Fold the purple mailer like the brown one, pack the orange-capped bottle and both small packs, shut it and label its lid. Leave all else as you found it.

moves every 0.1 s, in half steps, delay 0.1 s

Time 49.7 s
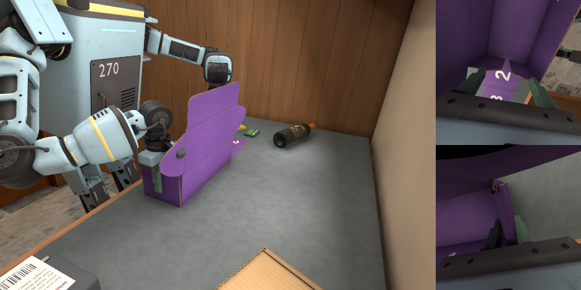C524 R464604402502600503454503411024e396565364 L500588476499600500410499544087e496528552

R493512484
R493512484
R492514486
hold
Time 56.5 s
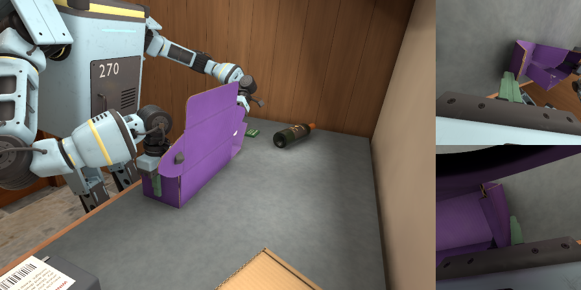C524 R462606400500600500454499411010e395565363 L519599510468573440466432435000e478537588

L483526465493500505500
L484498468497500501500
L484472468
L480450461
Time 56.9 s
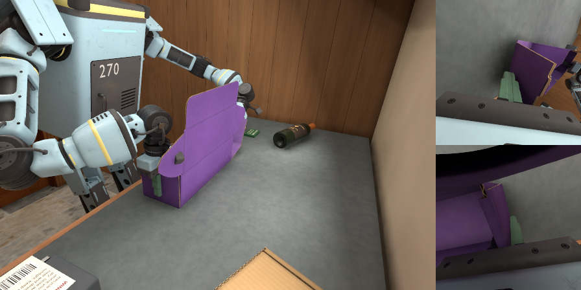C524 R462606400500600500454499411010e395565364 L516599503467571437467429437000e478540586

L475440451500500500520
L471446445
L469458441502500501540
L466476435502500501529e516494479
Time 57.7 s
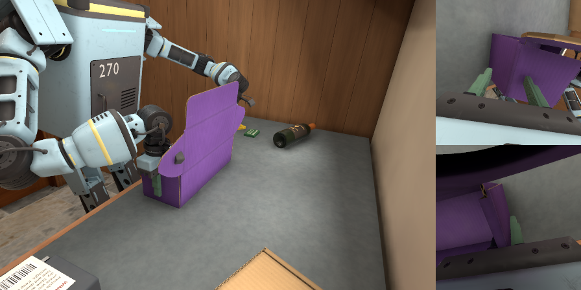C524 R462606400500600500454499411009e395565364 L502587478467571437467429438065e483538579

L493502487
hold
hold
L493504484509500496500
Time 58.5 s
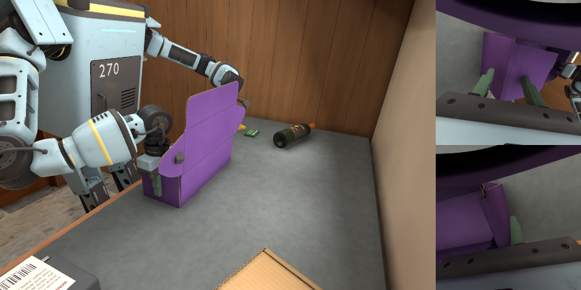C524 R462606400500600500454499411009e395565364 L499589471473582449462442428057e487537571

L497530489529500484504
L498532495529500484500e521486459
L500534500529498484494e519486458
L503536504532498484500
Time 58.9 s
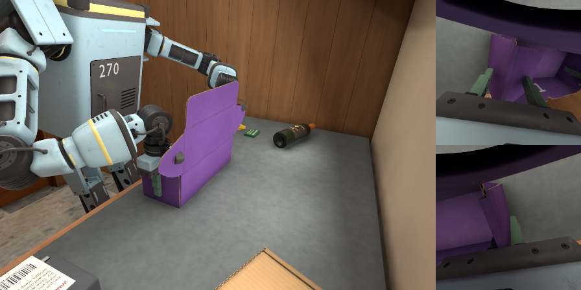C524 R462606400500600500454499411009e396565364 L498596470483593467457463418062e492534562

L504536505532500484486
L506536506533500482500
L505534507533500482487
L506530510528500486500
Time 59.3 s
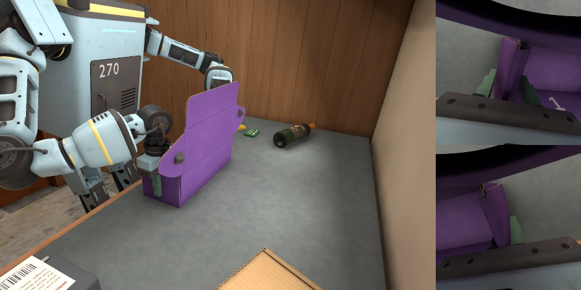C524 R462606400500600500454499411009e396565364 L499604472495599491454490412040e494534552

L507524513519500490485
L508514511510498494500
L505508507504500497472
L506508510503500499500
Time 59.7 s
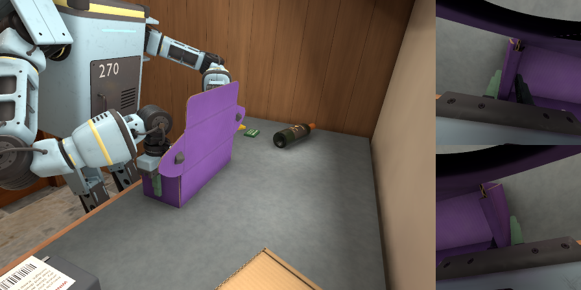C524 R462606400500600500454500411009e396565364 L499606473499600499453498412027e494534548

L506508510
L506508510
L505510507
L502508501
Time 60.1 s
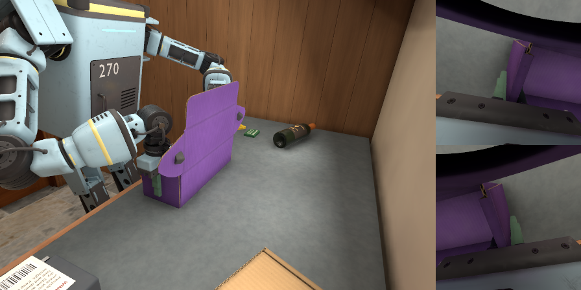C524 R462606400500600500454499411010e396565364 L500606475500600500454500411009e494534549

hold
L501508503
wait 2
L502512501500500500509
L500514500
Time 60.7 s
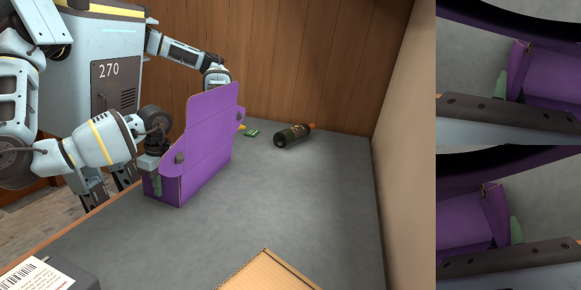C524 R462606400500600500454500411009e396565364 L500606475500600500454500411009e494534549

L500522500
L500524500
L500526500
L500528500
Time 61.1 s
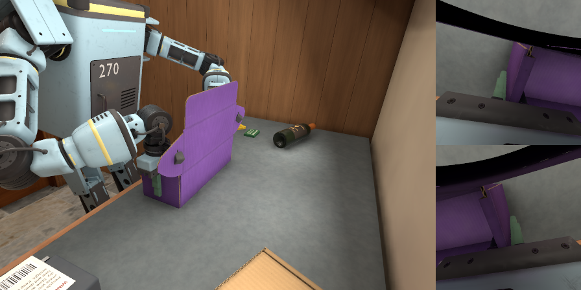C524 R462606400500600500454500411009e396565364 L500608475500600500453500411010e494535549

L500530500
L499532502
hold
L499530502
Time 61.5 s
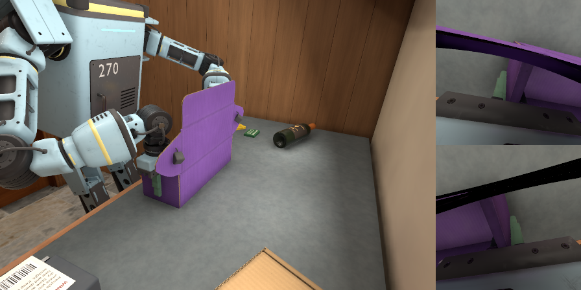C524 R462606400500600500454500411009e396565364 L501608475501600500453500411010e494535548

L499518502
L499506502
L499504502
L500504500
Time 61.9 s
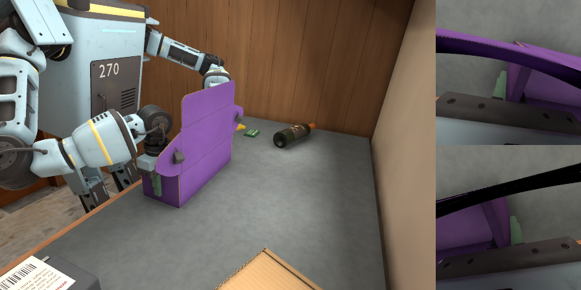C524 R462606400500600500454500411009e396565364 L500608475500600500453500411010e494535549

hold
L500504500
R501504503501500498490 L500504500500500500490
R501502503 L500502500
R501500503 L500498500
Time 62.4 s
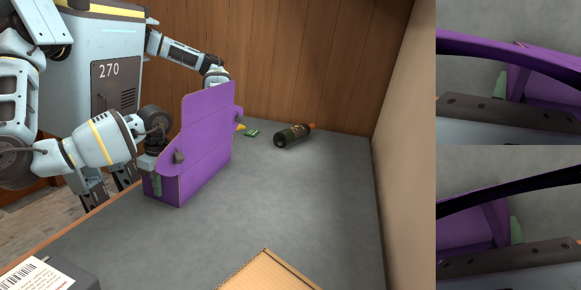C524 R462606400500600500454500411009e395565364 L500608475500600500453500411010e494535549

R501498503
R502494501500500500500 L498494499e503490499
R500478500e510484490 L497478498
R500464500e513472480 L498462499
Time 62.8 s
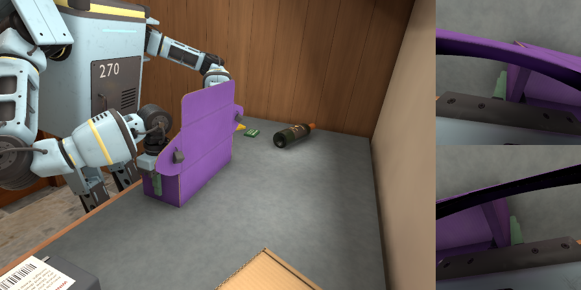C524 R463605400500600500454500411009e396564363 L501607475500600500454500411009e495533549

R500472500e512478484 L498470499
R499492502
L498502499
hold
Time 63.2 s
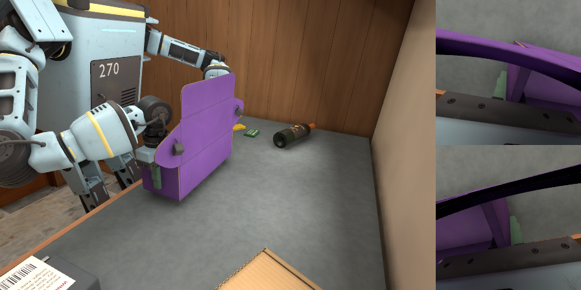C524 R462601400500600500454500411009e398561360 L500602475500600500454500411009e495531550

B500501499
B501505489
B502513473
B503521457
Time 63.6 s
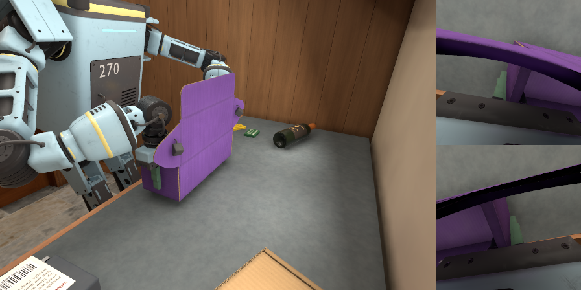C524 R461601400500600500452500412009e394561363 L501602473500600501452501412009e499531548

B504525449
B504524452
R502500501 B503517465
B501508483
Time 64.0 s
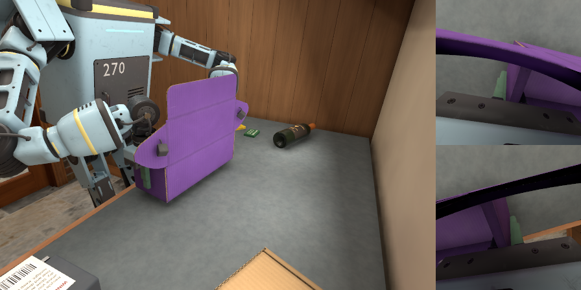C524 R454600401500600500440500420009e383561372 L504602468500600500440500420009e511531542

hold
hold
hold
hold
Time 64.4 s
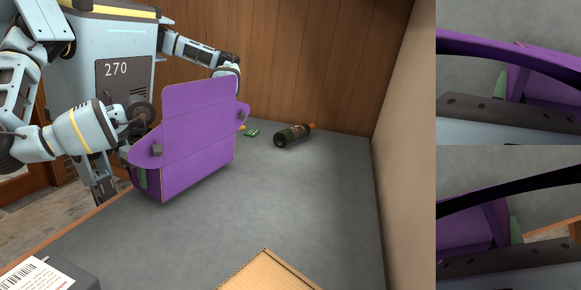C524 R453600400500600500439500421009e382561372 L503602467500600500439500421009e511531541

hold
hold
hold
R531502494500494500500e527486492 L520502502500494500500
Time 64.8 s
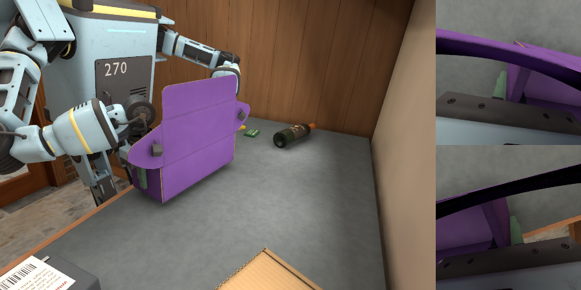C524 R453600400500600500439500421009e382561372 L504602467500600500439500421009e511531541

R562504487500490500500e554480494 L540504502500488500500
R578504484500488500500e564486504 L551504503500486500500
R575506485500488500500 L549504502500486500500
R575504485500488500500 L548504504500484500500
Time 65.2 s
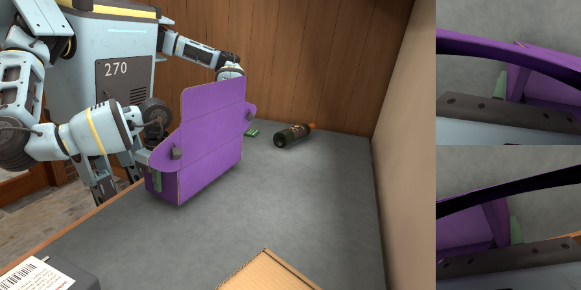C524 R468601397499600500446500416009e395558373 L513603467500600500445500416009e512531542

R573506484498488499500 L546506503498484499500
R572508486498488499500 L540512502498484499500
R565512486498490499500 L531518502500488500500
R540520490 L516520500500492500500
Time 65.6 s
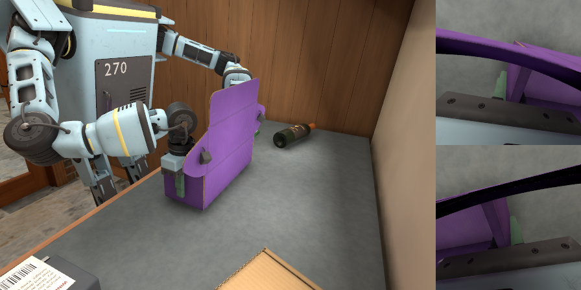C524 R483603394499600500454499411009e407556377 L522605468500600500453500412009e511532542

R516526495501498498500 L503520499
R503518499 L496514500
hold
hold
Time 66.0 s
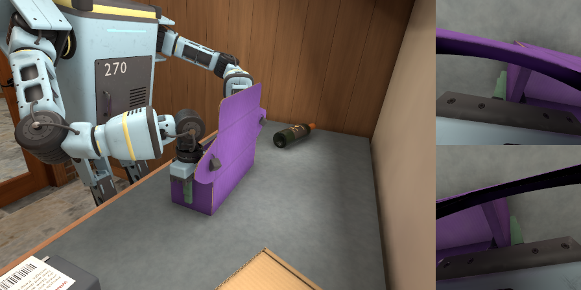C524 R485606393500600500455500411009e409556378 L522608468500600500455500411009e511533541

hold
R500502500500502500515 L498498499500502500515
R500490500 L498486499
R499442502 L497444501
R496390503501500498500e506462473 L497400505500500500509e515448518
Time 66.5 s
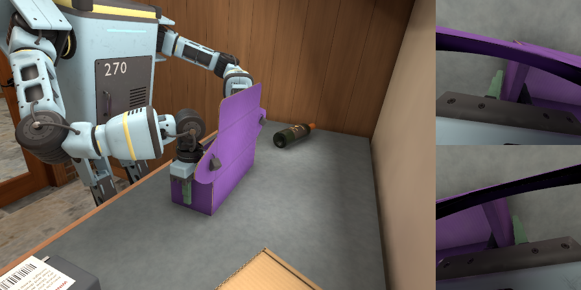C524 R485604393499600500455500411024e409555377 L522606468500600500454500411024e512531542

R490368497502492492500e499430449 L497382510e516438520
R482376487504480489505e481418436 L497392517500500500528e512446523
R474400472508458477500e447438438 L503430527
R470424463513440468503 L510470535502500501540
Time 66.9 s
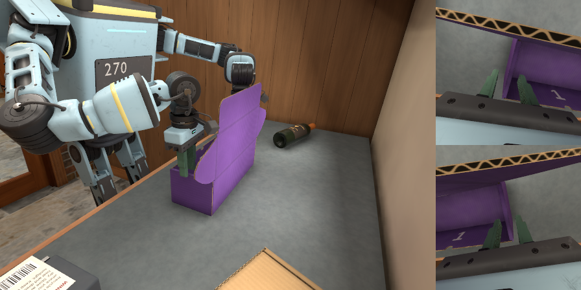C524 R482578392507600502465505406029e404541366 L522583470501600499454500411054e514520548

R471442458513432464500 L513498546502502501528
R477446459513432461500 L516506557500506500525
R485454462513432461500 L515516584500512500500
R496462463514432462500 L513522608500518500500
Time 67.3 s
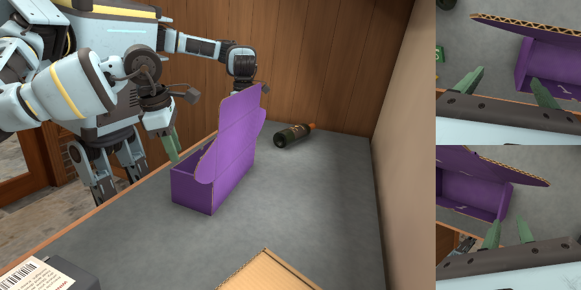C524 R476565383529593521517517403032e386536358 L524582481500600500452500413100e513520560

R504468464514432462500 L508524621500522500500
R511472465513432461500 L507524623502526501500e465490607
R515476465513432461500 L506524620502526501500e459484601
R522480464512434463500 L506522620503526499500
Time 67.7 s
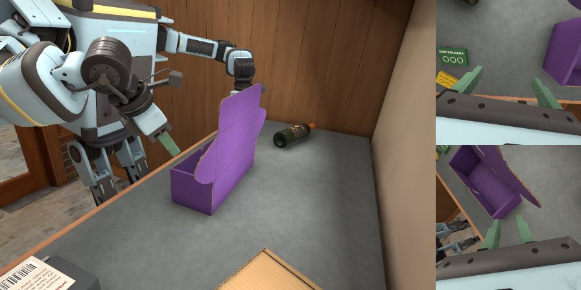C524 R477558375537580547566514426032e385536358 L526587507500600500437500422100e506519583

R546494464507450472500 L504522612503524499500
R570508466505466480500 L504520603500522500500
R564512476502480488500 L506520604500522500500
R533508491500492496500 L505522613502524501500
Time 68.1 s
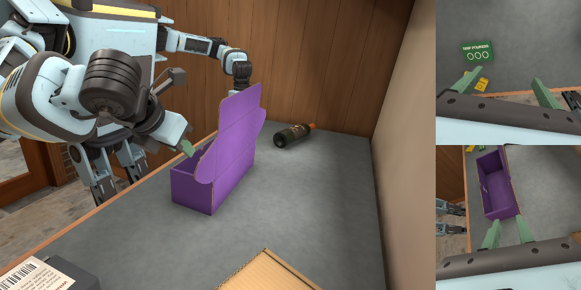C524 R488557368533569564588503453032e402535363 L527591531500600500425500434100e495516601

L501522620502526501500
L502522623502526501500
L502518595500520500500
L502510545
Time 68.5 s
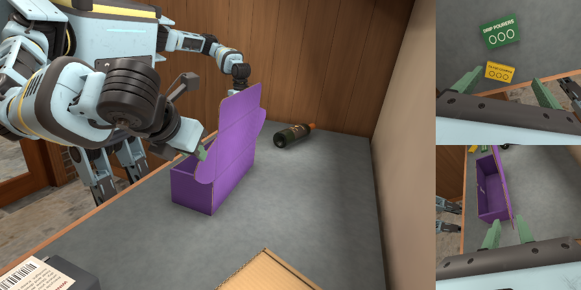C524 R490557367532569565589502454032e403535363 L527596556500600500414500449100e483512613

hold
hold
hold
hold
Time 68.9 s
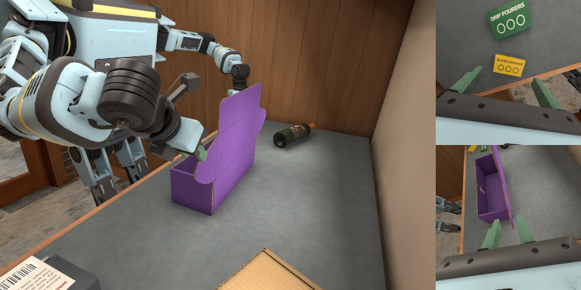C524 R490558367532569565589502454032e403535363 L528596559500600500413500451100e482512613

hold
R500498500 L500500500
hold
hold
hold
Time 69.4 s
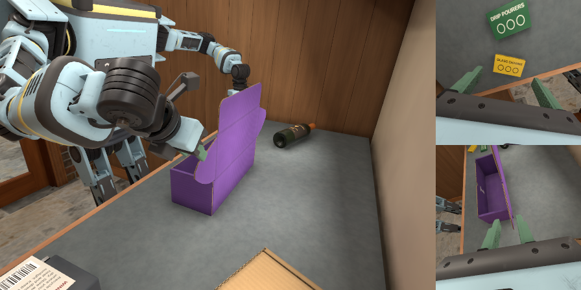C524 R490557367532569565589502454032e403535363 L528596559500600500413500451100e482512613

L497544501500498500497
L496584500500496500500
L496586500500498500497
R502500501 L498560499
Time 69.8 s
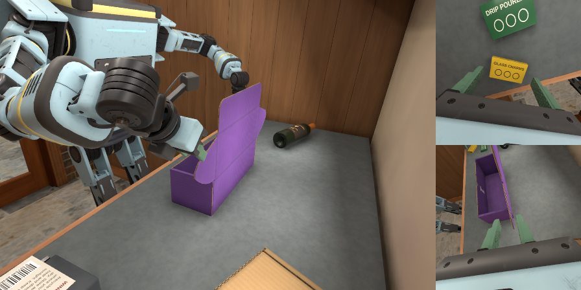C524 R490557367532569565589502454032e403535363 L527609559500600500414500450094e485516611

L500532500500500500497
L500514500
L500504500500500500497
hold
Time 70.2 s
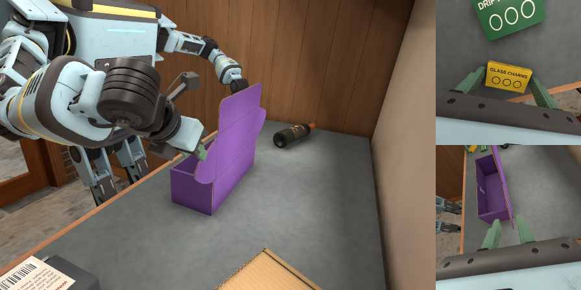C524 R490557367532569565589502454032e403535363 L527614559500600500414500450088e486518609

R500500500 L500500500500500500497
hold
L500498500500500500497
hold
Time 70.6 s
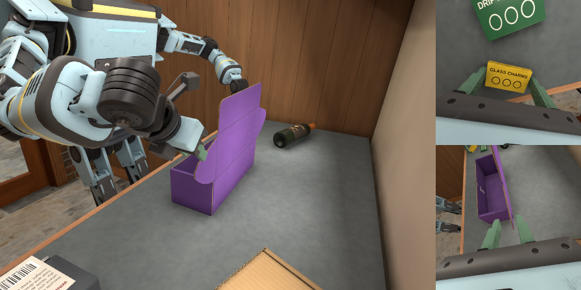C524 R490557367532569565589502454032e403535363 L527614559500600500414500450082e486518609

L500500500500500500497
hold
L499492497500498500497
L501454482500496500500
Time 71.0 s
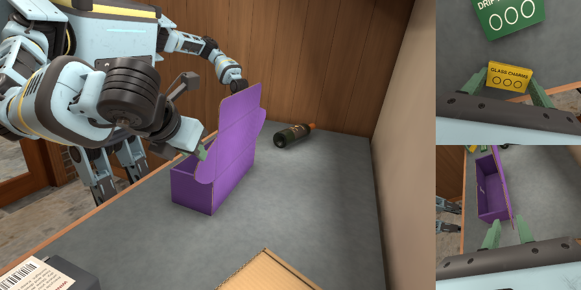C524 R490557367532569565589502454032e403535363 L527613559500600500414500449079e486518609

L502414460500490500500
L504416424500482500497e524486481
L503442392500476500500
L506458375500474500500
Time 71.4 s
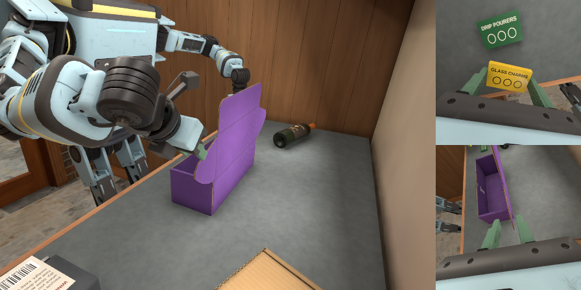C524 R490557367532569565589502454032e403535363 L527598544500600500421500439079e491516605

L506460375500472500500
L505462377498472499500
L503462376498472499500e558506409
L503462376499472502500
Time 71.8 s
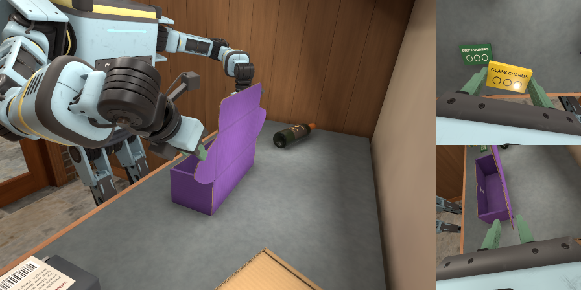C524 R490557367532569565589502454032e403535363 L528590517500600500435500424079e504519588

L504462374499472502500
L497468374498474499500
L488470374498478499500
L474478375500484500500e524498387
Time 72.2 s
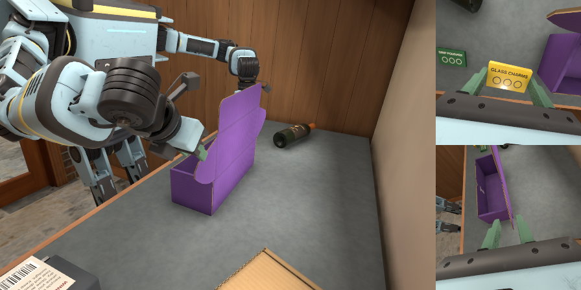C524 R491557367532569565589502454032e403535363 L528582490500600500450500413079e513520564

L461488377500490500500e515498387
L453494380e505504388
L447498383e497506391
L444500384e489506388
